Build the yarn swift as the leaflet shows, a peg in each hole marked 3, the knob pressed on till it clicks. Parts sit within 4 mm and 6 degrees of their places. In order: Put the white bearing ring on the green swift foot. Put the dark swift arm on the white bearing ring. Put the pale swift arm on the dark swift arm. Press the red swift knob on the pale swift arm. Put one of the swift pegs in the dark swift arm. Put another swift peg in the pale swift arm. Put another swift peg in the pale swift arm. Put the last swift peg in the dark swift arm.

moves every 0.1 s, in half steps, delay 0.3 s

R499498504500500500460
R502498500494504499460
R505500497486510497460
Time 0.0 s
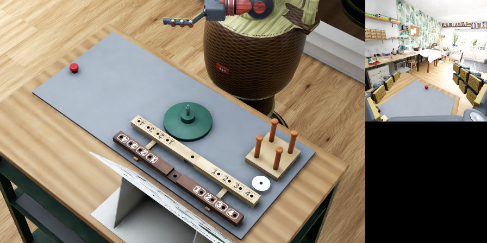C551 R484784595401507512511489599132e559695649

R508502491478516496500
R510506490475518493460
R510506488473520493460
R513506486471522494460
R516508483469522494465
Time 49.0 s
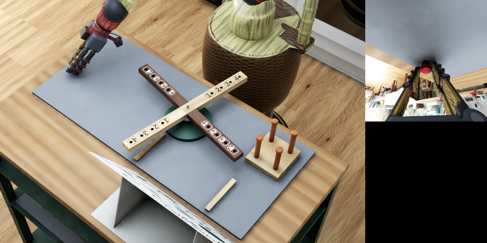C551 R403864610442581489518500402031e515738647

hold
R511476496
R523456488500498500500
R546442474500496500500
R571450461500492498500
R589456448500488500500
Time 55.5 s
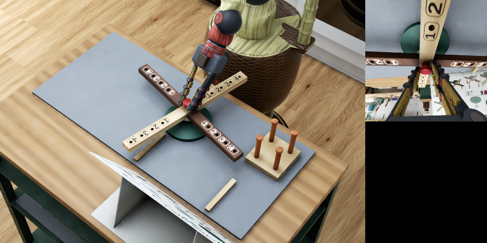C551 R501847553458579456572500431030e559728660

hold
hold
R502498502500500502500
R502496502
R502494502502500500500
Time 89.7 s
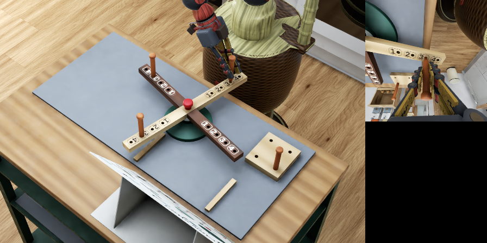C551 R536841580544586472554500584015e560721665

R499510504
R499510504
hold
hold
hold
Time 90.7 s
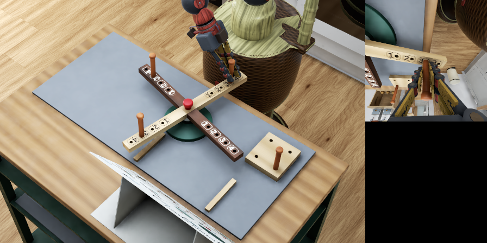C551 R536845580544586472554500584015e559722663

hold
hold
hold
hold
hold
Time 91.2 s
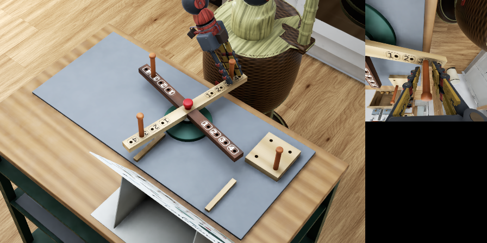C551 R536845580544586472554500584032e559722663

hold
R488474510
R474448517
R463424523
R463416523498502500500
R472414509500504500500
R488422488500508500504
R511436455500514500500
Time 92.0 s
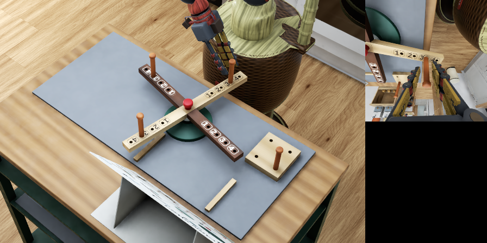C551 R531835583544585472554500584032e562720666

R531450433500520498500
R547464415500526498500
R557476405498530500500
R562488402496530499500
R564496402496530499500
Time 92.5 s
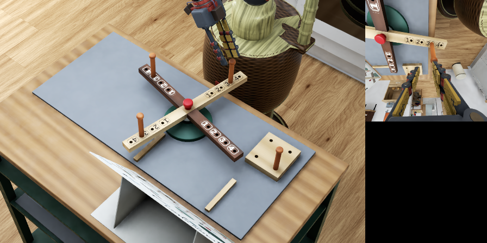C551 R532819574540586467564500577036e566718671

R562508402496530497500
R558518401496532497500
R553532404496532497500
R550544408496530499500
R545556413496530499500
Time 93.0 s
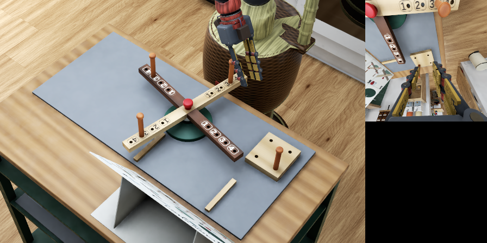C551 R547818549530586458581500559036e562718669

R540564416496530499500
R533568425496528497500
R527570434496522497500
R520566447496516499500
R514558458
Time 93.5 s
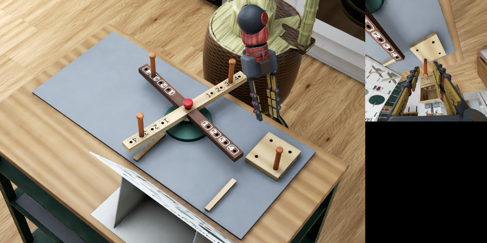C551 R559832526518585451593500536036e558719652

R509544473
R505530483498502500500
R503516494
hold
hold
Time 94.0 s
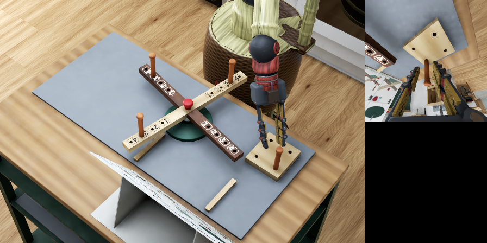C551 R563847514514585449596500527036e559724634

hold
hold
R505512487
R510526471
R511538461500498500500
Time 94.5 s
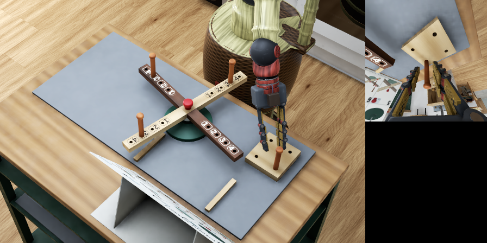C551 R564848513514585449597500526036e559725632

R511534463
R510526471
R508514479
R504506491
hold
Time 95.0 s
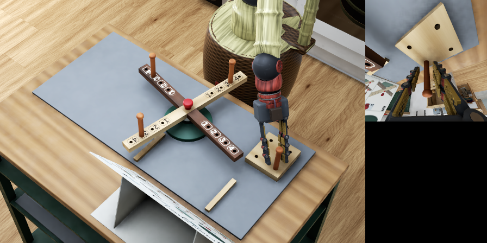C551 R566856506514585449596500527036e559730623

hold
R499496504500500500472
hold
hold
hold
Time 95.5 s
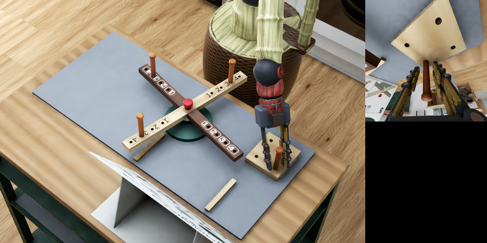C551 R567858503514585449596500527036e559732620

hold
hold
hold
R500496502
hold
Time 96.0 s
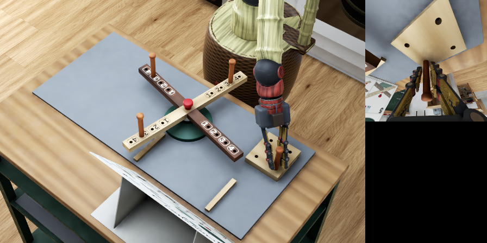C551 R567858503514585449596500527018e559732619

hold
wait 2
R499472504
R497446504
R486420508500504500500
R473418515500508500500
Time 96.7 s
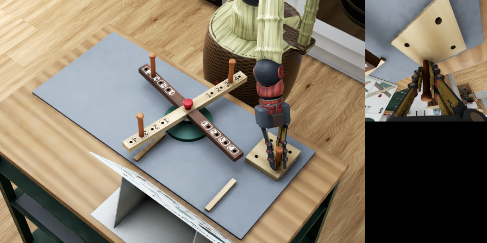C551 R567858503514585449596500527015e559732619

R449422521500512500500
R427434531500516500500
R408450535500520500500
R401466540500522500500
R403478538502520500500
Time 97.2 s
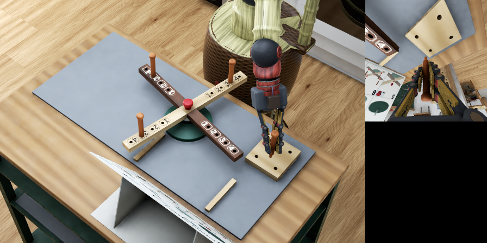C551 R560840506511585448598500521015e558724628

R409486538502518500500
R423494532502514502500
R436506528
R458516518500504502500
R477520512500502500500
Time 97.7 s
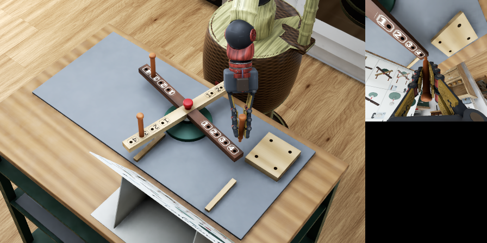C551 R537834514504585447600499506015e555721638

R491514506
hold
R499496504
hold
hold
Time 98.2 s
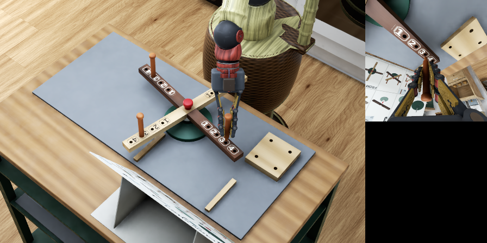C551 R529838517502585447600500503015e553721639

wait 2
R500502502
R499506504498500502500
R499510504496500501500
R499508504
R499506504
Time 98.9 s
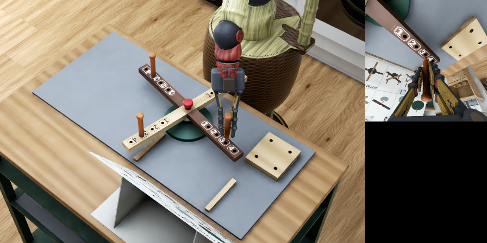C551 R529838517502585447600500503015e553721638

R500504502
R502506502
R502504502
R499506504
R499508504
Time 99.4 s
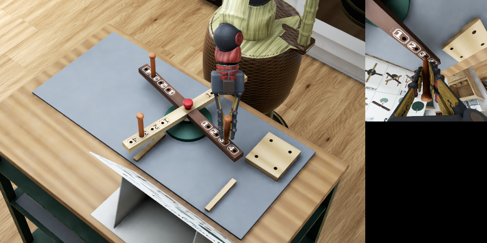C551 R529840517501584446600500503015e553722638

R499510504
R500508502
R500508502
R499508504
hold
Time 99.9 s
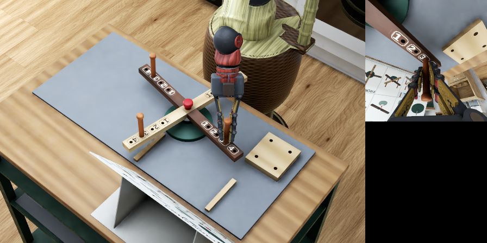C551 R529843517501584446600500503015e552723637

hold
hold
hold
R500498502500500500517
hold
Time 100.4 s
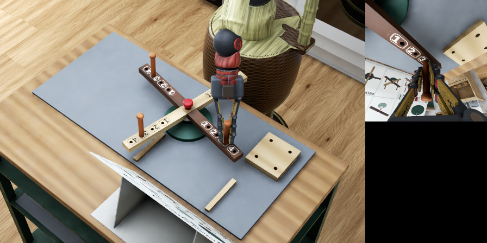C551 R529845518501584446600500503015e552724636

hold
hold
hold
hold
hold
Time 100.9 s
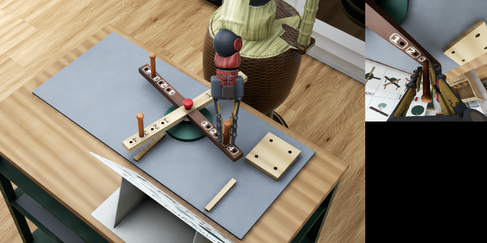C551 R529845517501584446600500503024e552724636

hold
R501474518
R500448533
R501420549
R501408557500500500538
R503402558
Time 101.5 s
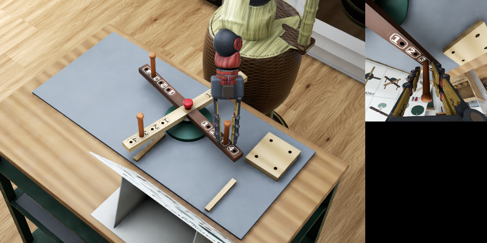C551 R529845518501584446600500503032e552724637

R504406554
R504418545
R503430537
R503448529
R502462523
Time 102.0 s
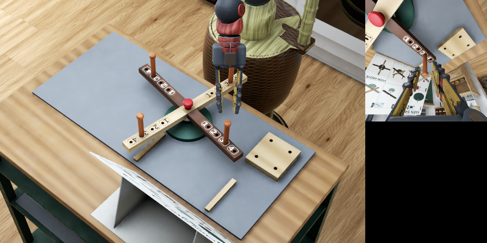C551 R530823531501583445600501503033e558717657

R501478515
hold
hold
hold
hold
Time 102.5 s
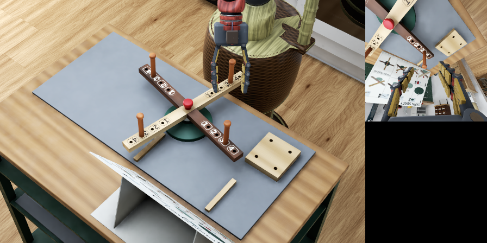C551 R531811537501584445600501503070e561715667

hold
hold
hold
hold
hold
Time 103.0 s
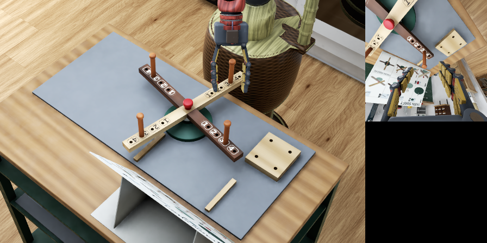C551 R531811537501584446600500503070e561715667

hold
hold
hold
hold
hold
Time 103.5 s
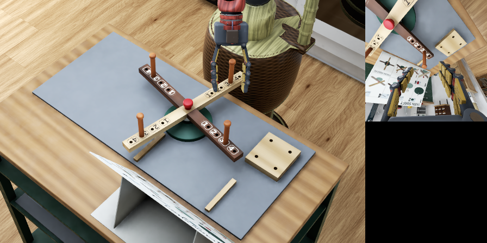C551 R531811537501584446600500503070e561715667

done
